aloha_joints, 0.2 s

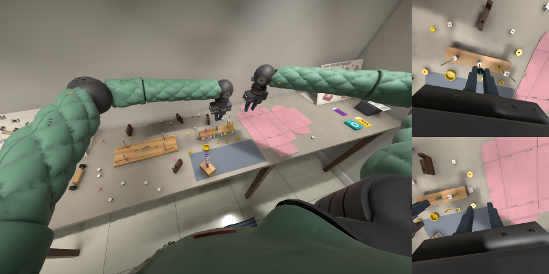R joints 91 76 -99 119 -101 76 -135, 666 -456 207, 16 0 -99, -1 -100 0, 31. L joints 86 1 -99 89 77 -80 91, 700 -283 151, 16 0 -99, 1 -100 0, 14. Torso joints 720. Base. Head -17 49. Camera 138 -31 696, 62 -19 -76, -30 -95 0
[1.506, 0.014, -1.735, 1.553, 1.339, -1.402, 1.587, 0.13, 1.592, 1.331, -1.736, 2.077, -1.763, 1.325, -2.356, 0.29, 0.720, 0.000, 0.000, 0.000, -0.304, 0.852]

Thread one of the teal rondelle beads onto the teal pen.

[1.484, 0.009, -1.763, 1.540, 1.316, -1.373, 1.589, 0.08, 1.593, 1.331, -1.735, 2.077, -1.762, 1.326, -2.357, 0.29, 0.719, 0.000, 0.000, 0.000, -0.303, 0.852]
